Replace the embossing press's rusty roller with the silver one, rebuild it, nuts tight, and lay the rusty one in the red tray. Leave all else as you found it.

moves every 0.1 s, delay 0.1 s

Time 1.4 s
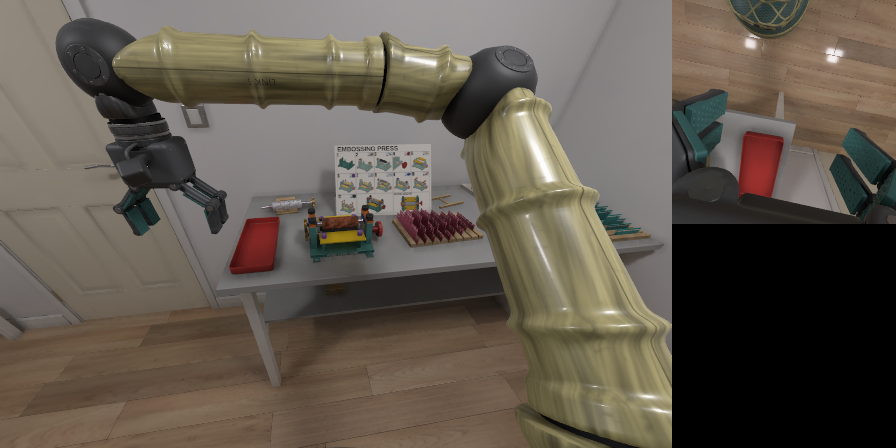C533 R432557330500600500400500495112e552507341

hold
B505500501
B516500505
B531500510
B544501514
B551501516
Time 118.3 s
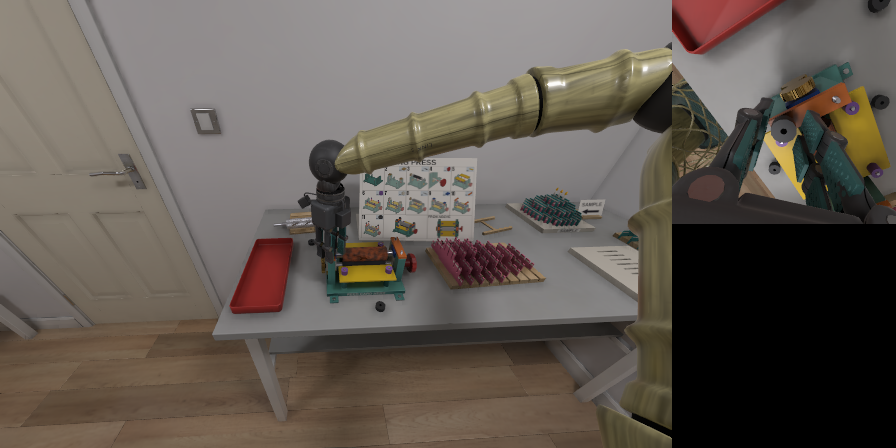C533 R495596362500600499580500560034e601497322

R500499499500554500500
R499500499500554500500
R499500500500554500500
R500499500500554499500
R500499500500554499500
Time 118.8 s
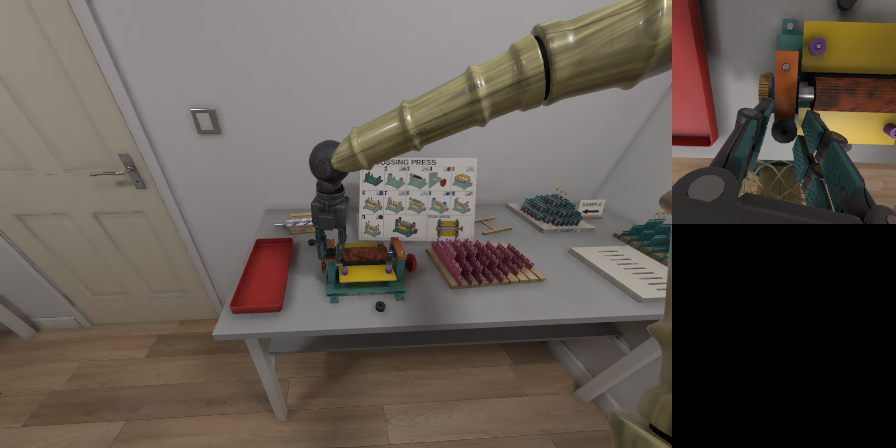C533 R495596362500600500595500470034e592485314

R499500500500554500500
R499500500500540500466
R500499499500499500500
R501500500500461500500e523517515
R501500501500447500500
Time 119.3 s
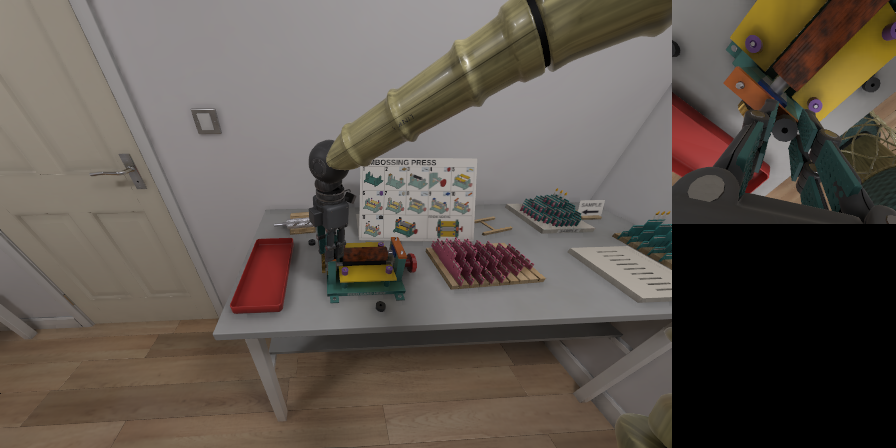C533 R496596362500600500563499422021e585478308

R500500500501444500500
R500500500500444501500
R500500500500445501500
R500500500500445501500
R500500500500445501500
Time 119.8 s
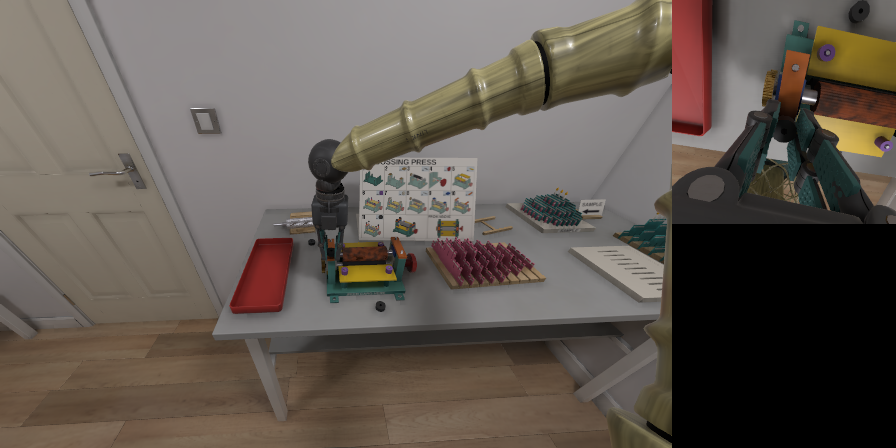C533 R496596362501600500599499515021e599494319

R500500500500444501500
R500500500500444501500
R500500500500445500500
R500500500500446500500
R500500500500446500500
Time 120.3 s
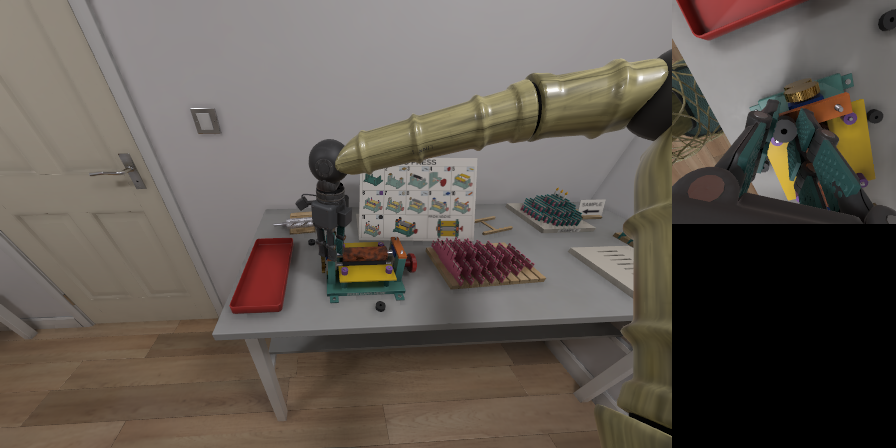C533 R495596362501600500545500590020e606506327

R500500500500446500500
R500500500500446500500
R500500500500448500500
R500500500500448500500
R500500500500448500500
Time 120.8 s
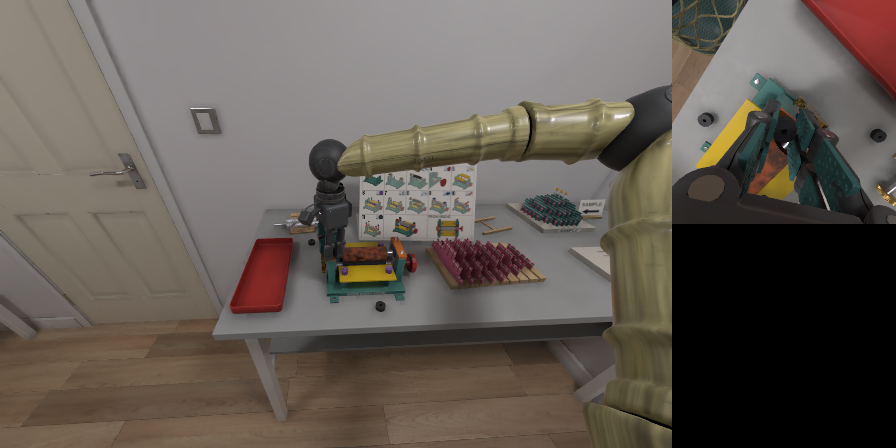C533 R495596362500600500447500585020e611518333

R500500500500448500500
R500500500500448500500
R500500500500447500500
R501500500500449500500e504521508
R501500500500448500500
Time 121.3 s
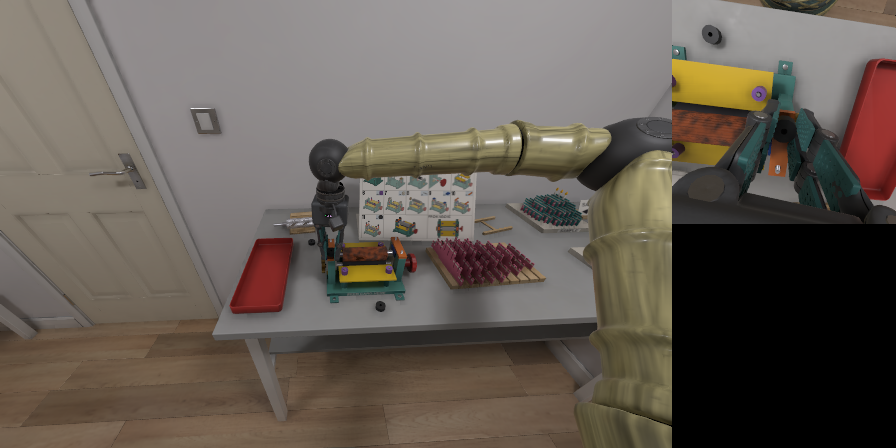C533 R495596362500600500400500500020e613529338

R501500500500448500500
R501500500500449500500
R501500500500448500500
R501500500500462500500
R501500500500483500500
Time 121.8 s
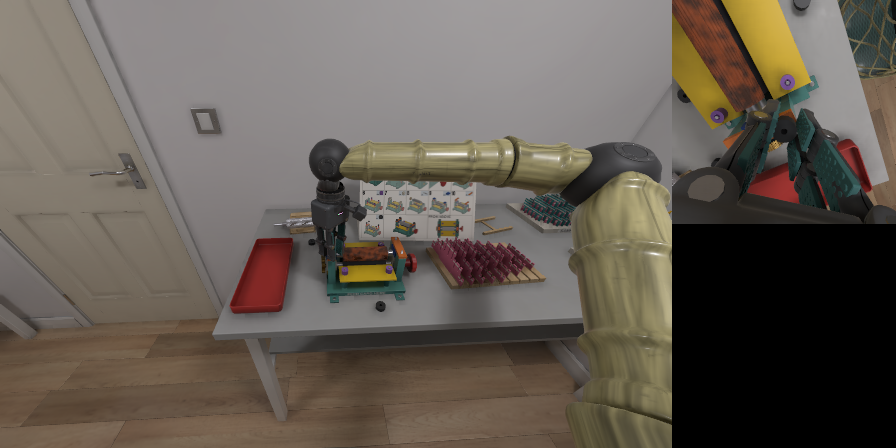C533 R495595362500600500445500417020e614539342

hold
hold
R501500500500501500513
R501500500500506500500
R500500500500524500500e500495498
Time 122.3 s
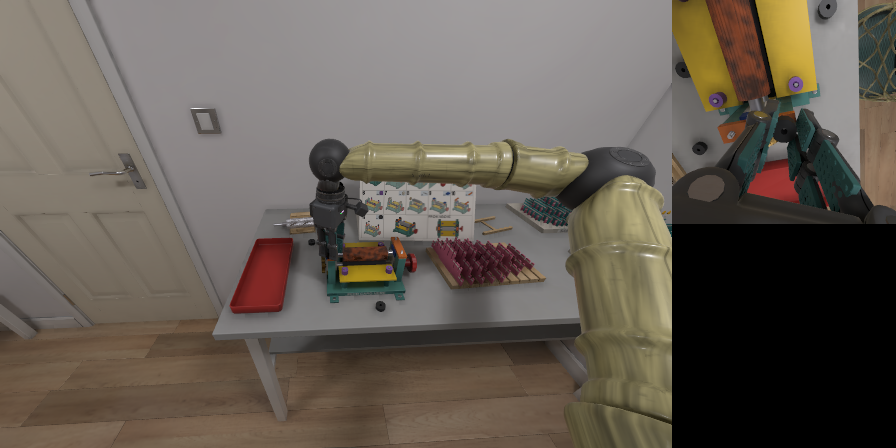C533 R495595362500600500458500409025e614540342

R499500500500543500500
R499500500500550500500
R500499499500552500500
R500499499500552500500
R499500500500552500500
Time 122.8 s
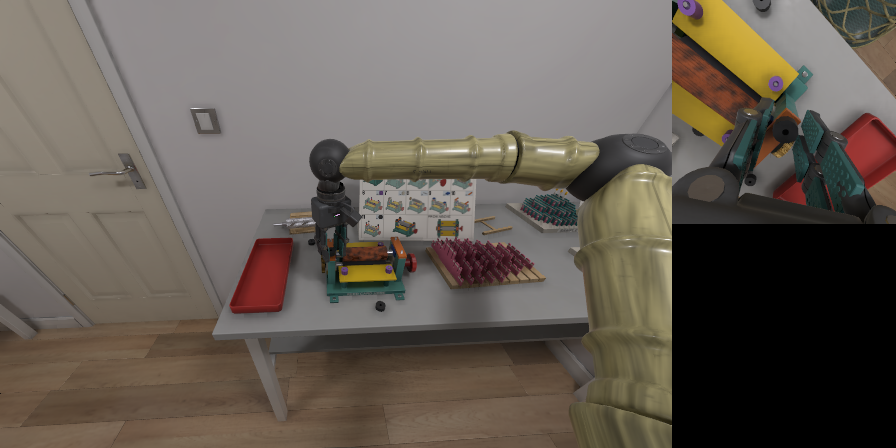C533 R496596362500600500408500462034e614533340

R499500500500552500500e497485494
R500499500499552500500
R500499500500551500500
R500499500500552500500
R499500499500552500500
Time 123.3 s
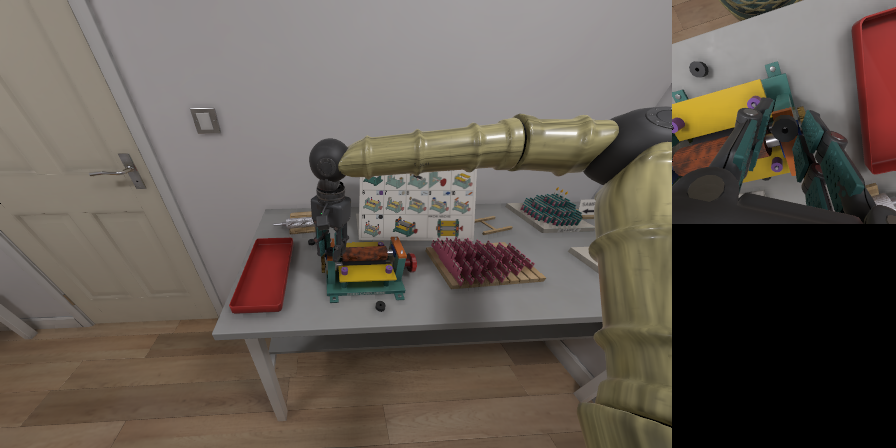C533 R496595362500600500418501557034e612523335

R500500500500552500500
R500499500500552500500
R499499500500553500500
R499499499500553500500
R499500500500554500500
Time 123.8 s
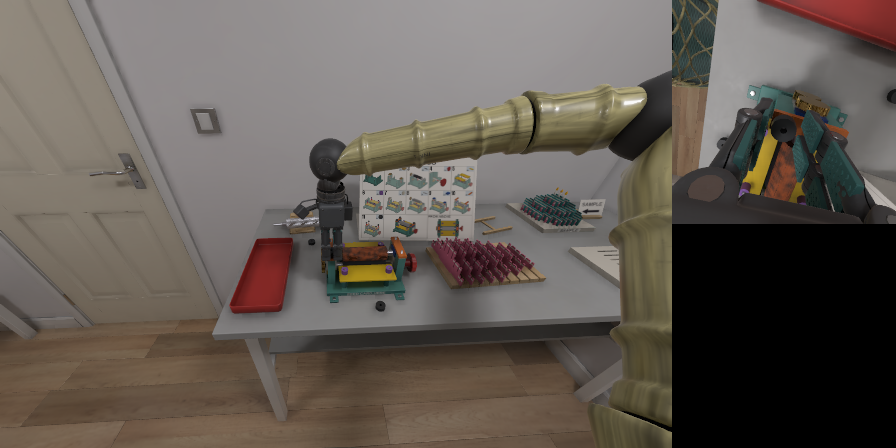C533 R496595362500600499504501600034e608511330

R500499500500555500500
R500499500500554500500
R499499499500555500500e487476486
R499500499500555500500
R500500500500554500500
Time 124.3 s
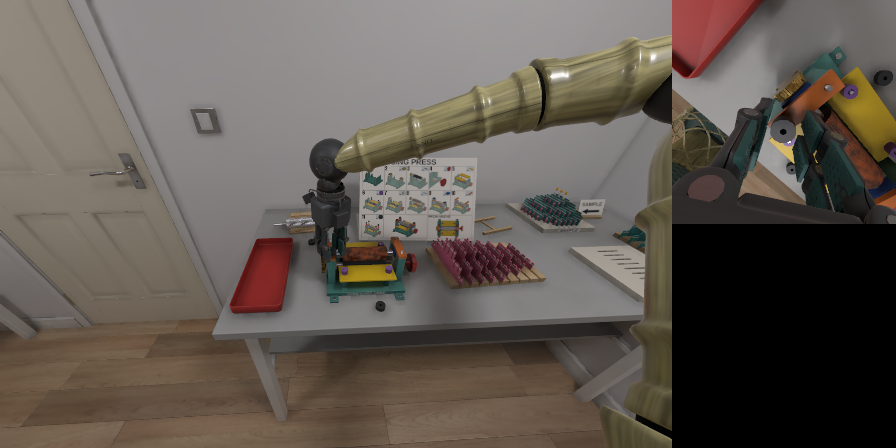C533 R496595362500600499588500547034e602498322

R500499500500554499500
R499499499500554499500
R499500500500555500500
R500500500500555500500
R500499500500554500500
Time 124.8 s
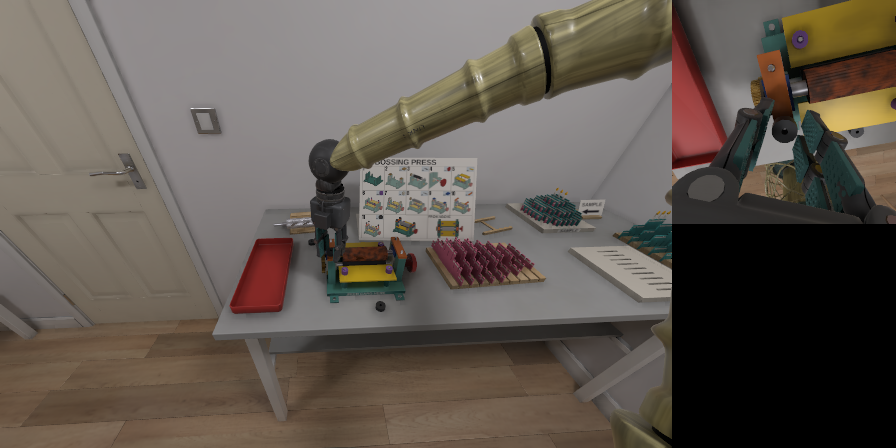C533 R496596362500600499585500447034e590483312

R499499500500532500466
R499499500500489500500
R501501500500457500500
R502501501500446500500
R500501500501445500500e527527521
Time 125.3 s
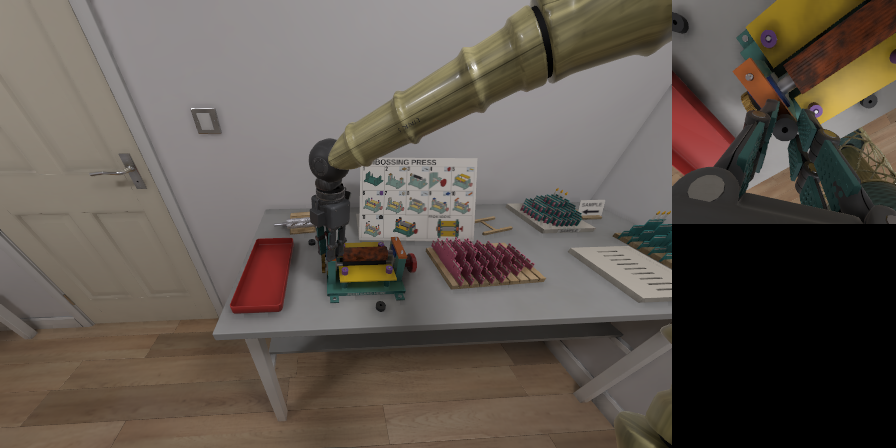C533 R495595362500600499574500432021e587480309

R500501500501445500500
R500501500500444500500
R500501500499444500500
R500501500500444500500
R500501500500444500500
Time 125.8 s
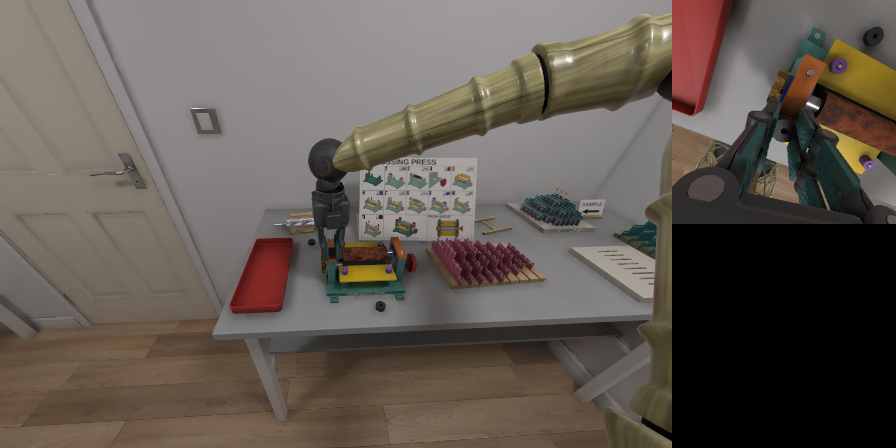C533 R495595362501600500592499540021e602498322

R500501500500444500500
R500501500500445500500
R500501500499445500500
R500501500500445500500
R500501500500446500500
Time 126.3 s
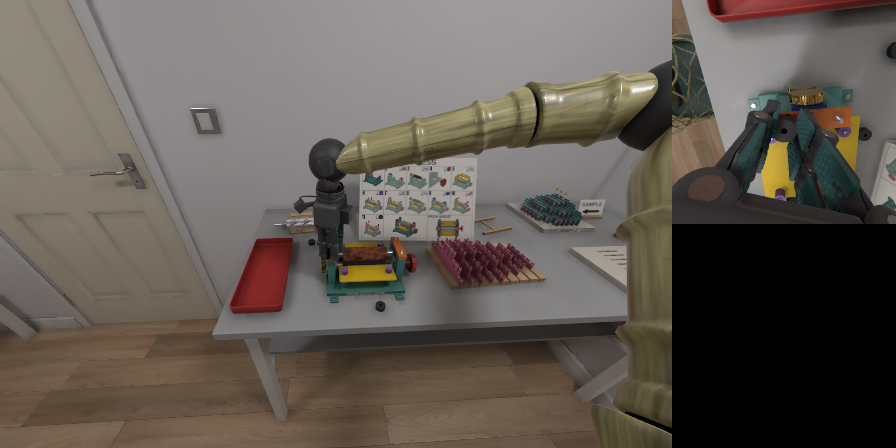C533 R495595362500600500523500597021e608510329

R500501500500448500500
R500501500500448500500
R500501500500447500500
R500501500500447500500
R500501500500447500500
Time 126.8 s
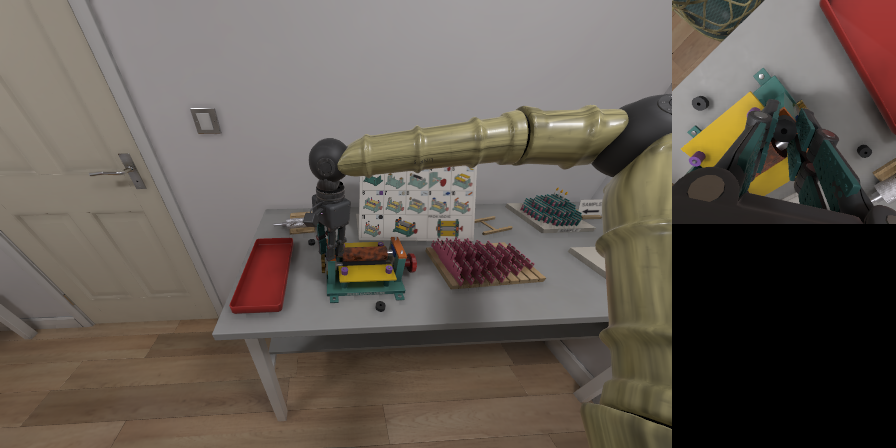C533 R495595362500600500430500571021e612521335

R500501500500447500500
R501501500500448500500e504522509
R501501500500447500500
R501501500500447500500
R501501500500448500500
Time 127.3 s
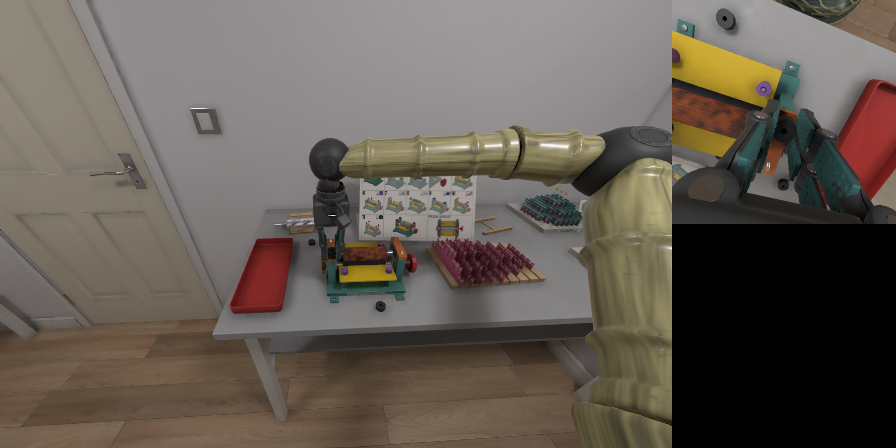C533 R495595362500600500402500479021e614532339

R501501500500447500500
R501501500500447500500e502520507
R501501500500464500500
R501501500500485500500
hold
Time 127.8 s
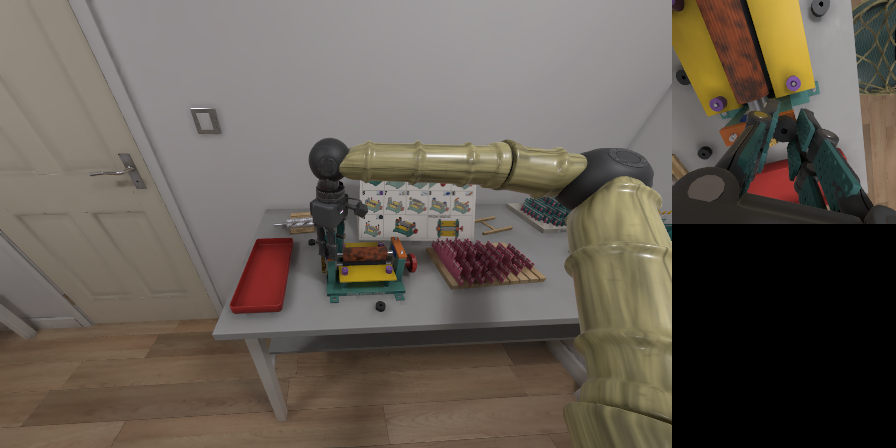C533 R495595362500600500455500411021e614541342

hold
R501501500500501500513
R501501500500506500500
R501501500500523500500
R500499500500542500500
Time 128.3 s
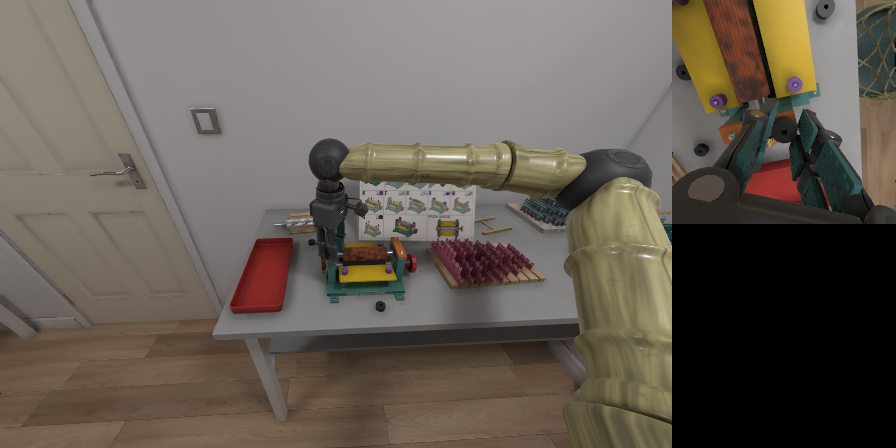C533 R495595362500600500454500411034e614541342

R499499500500551500500
R499499500500552500500
R500500500500552500500e499486494
R500500500500551500500
R500499500500552500500
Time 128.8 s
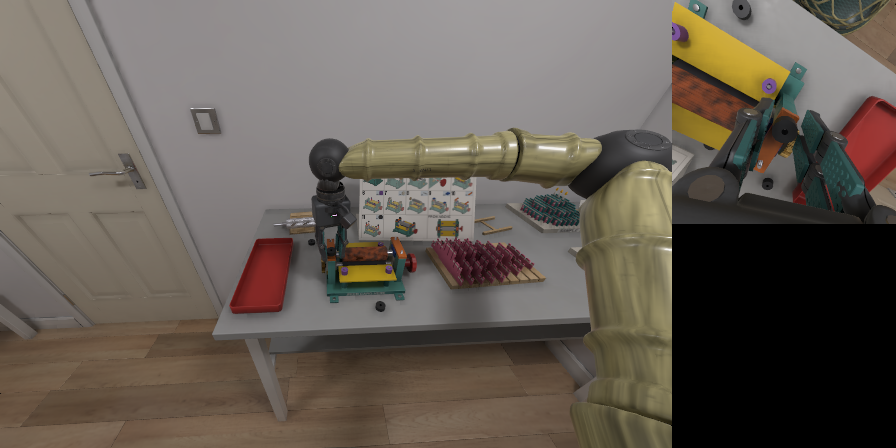C533 R495595362500600500402500481034e614532339

R499499500500552500500
R500499500500551500500
R500500500500552500500
R500500499500552500500
R499499499500552500500
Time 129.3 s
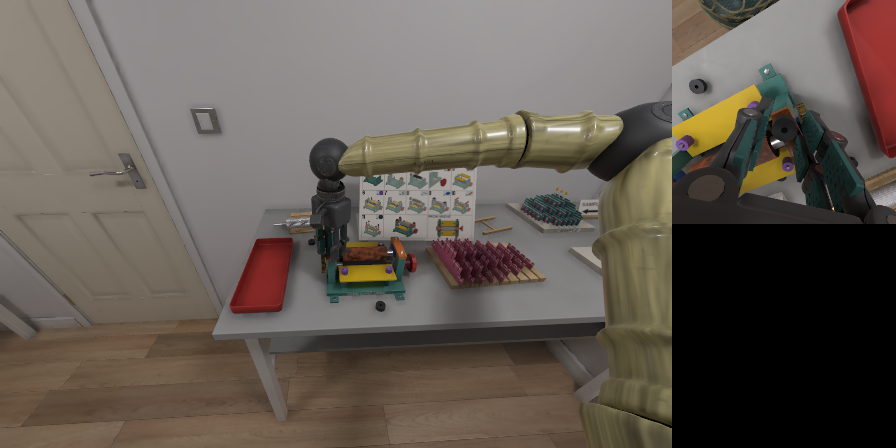C533 R496595362500600499430501572034e612521335

R499499500500552500500e495482491
R500500500500553500500
R500500500500554500500
R499499500500555500500
R499499500500554500500
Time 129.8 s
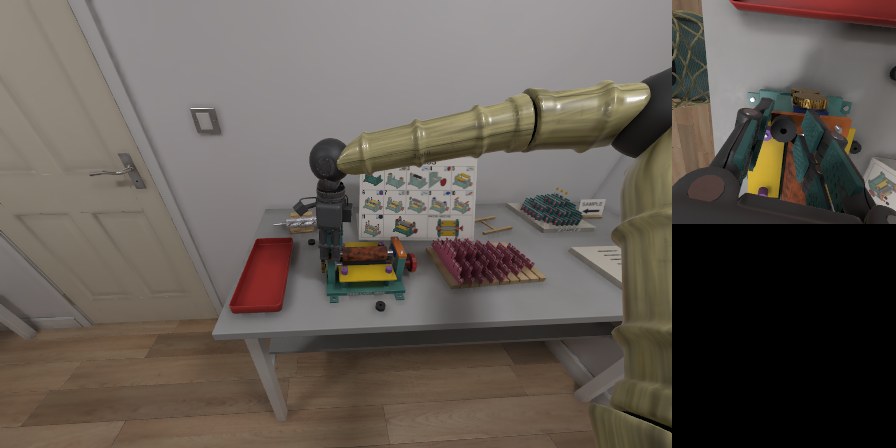C533 R496595362500600499524501597034e608510329

R500500500500554500500
R500500499500555500500
R499499499500555500500
R499499500500554500500
R500499500500554499500
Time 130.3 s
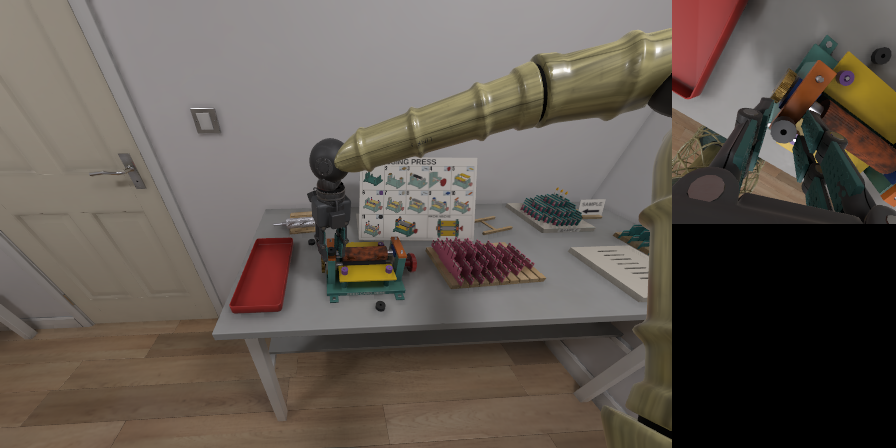C533 R495595362500600499596500528034e601496321

R500500500500555499500
R499500500500554500500
R500499500500553500500
R500499499500554500500
R499499499500534500466
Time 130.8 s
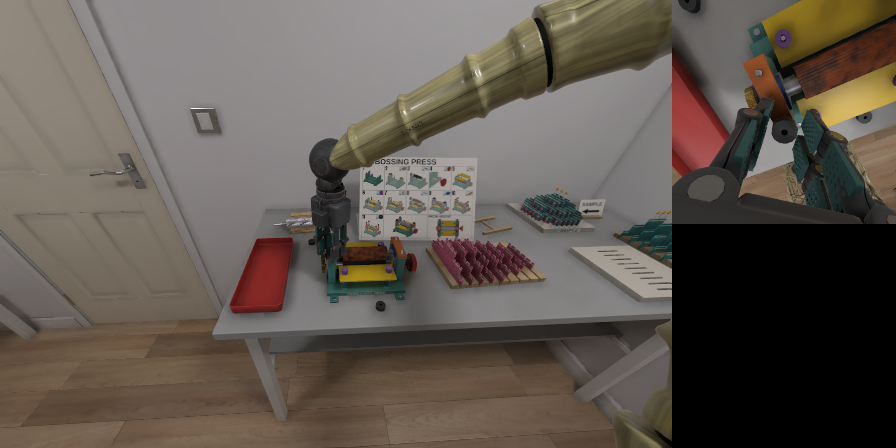C533 R496595362500600499573500431034e588480309

R499500500500490499500
R501501501500457500500
R502501501500445500500
R501501501500444500500
R501501501500444501500
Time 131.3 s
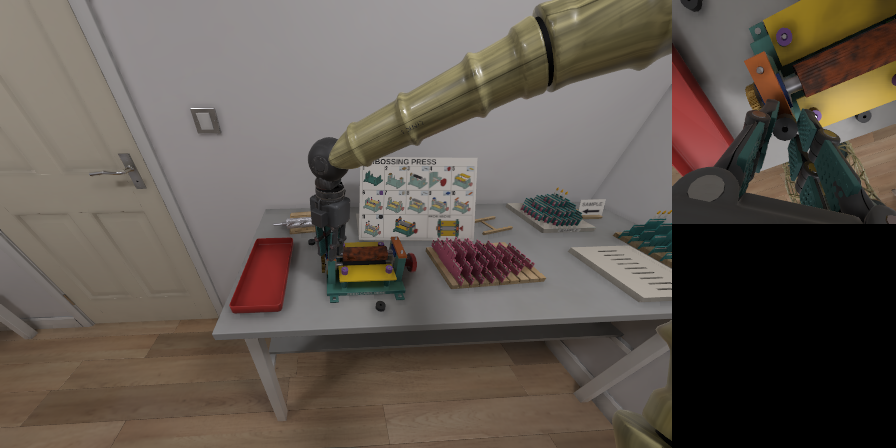C533 R495595361501600500586499449023e591483312

R501501502500444501500
R501501502500444500500
R500501502500444501500
R500501502500444501500
R500501502500444501500
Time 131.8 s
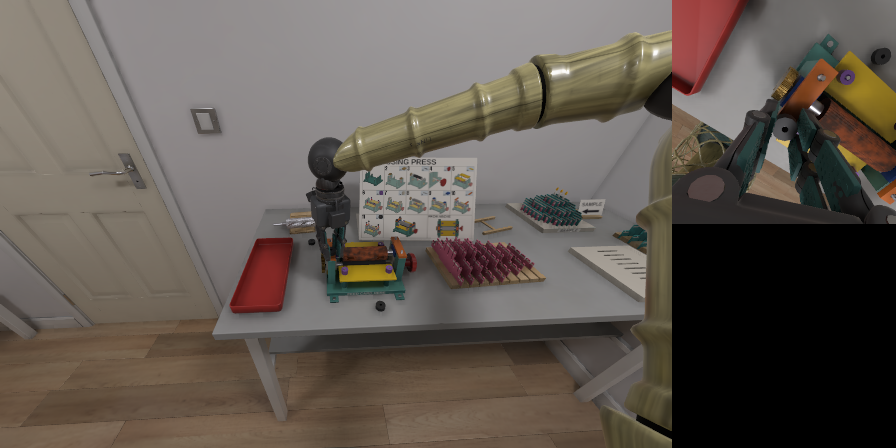C533 R496595361501600499582500558023e604502325

R499501502500444501500
R499500502500445501500
R499500501500446501500
R499500501500447501500
R499499501499447501500
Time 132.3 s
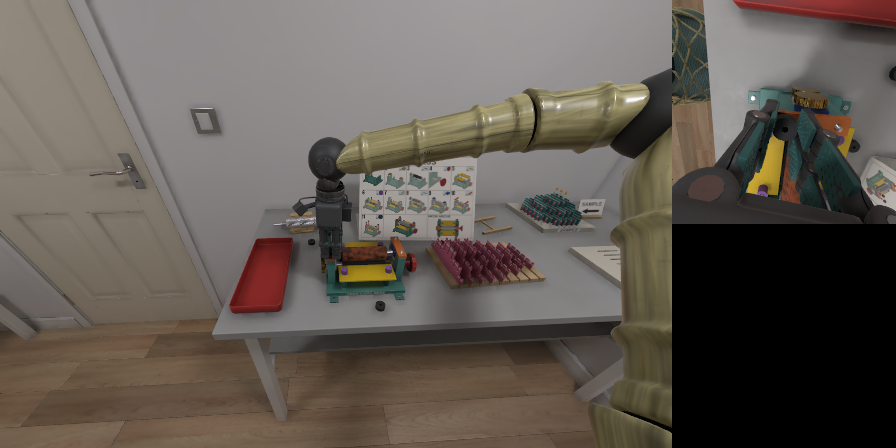C533 R496595362501600500502500600023e609513330

R499499501499447501500
R499499500500446501500
R499498500500447500500
R499498499500447500500
R499498499500447500500
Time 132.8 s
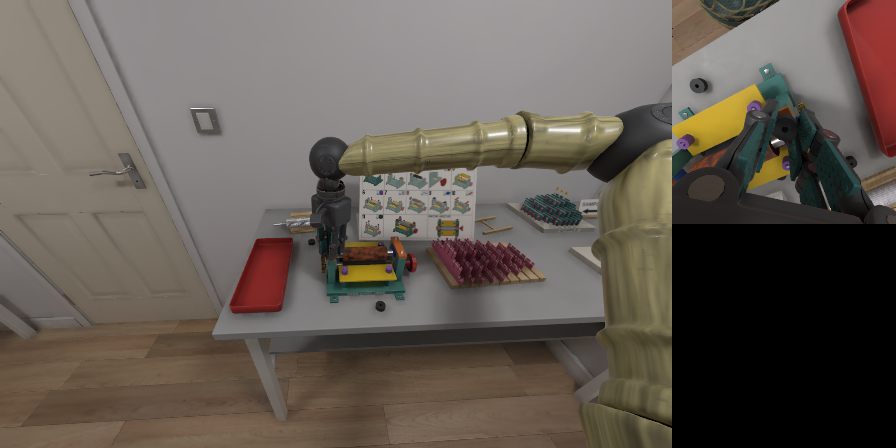C533 R496595362500600500412500548023e613526336

R499497499500447500500
R500497499500447500500e503521509
R500497499500446500500
R501497499500447500500
R501496499500447500500
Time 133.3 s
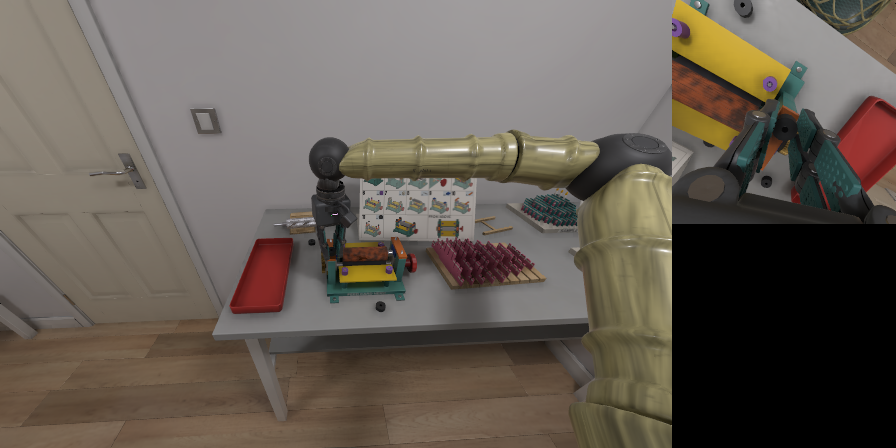C533 R495595362500600500408500460023e614535340

R501498499500449499500
R501500499500464499500
R500500500500485500500
R499500500
hold
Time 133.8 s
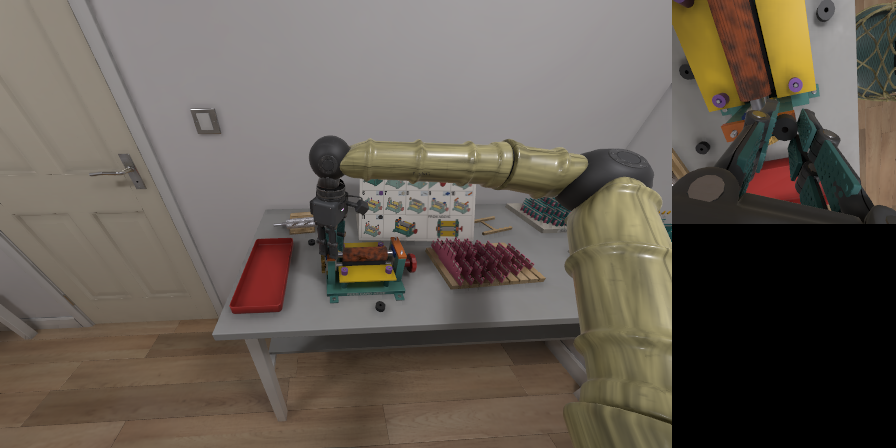C533 R496594362500600500458500409023e614541342

R500500500500501500511
hold
R500500500500502500500
R499500500500517500500e499497499
R499500500500538500500
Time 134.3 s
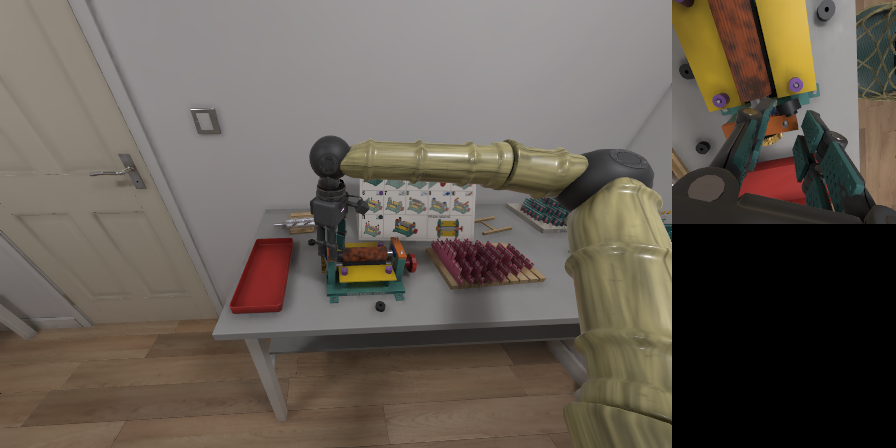C533 R496594362500600500454500411034e614540342

R499500499500549500500
R500500499500552500500
R500500500500552500500e499485494
R500500500500551500500
R500500500500552500500
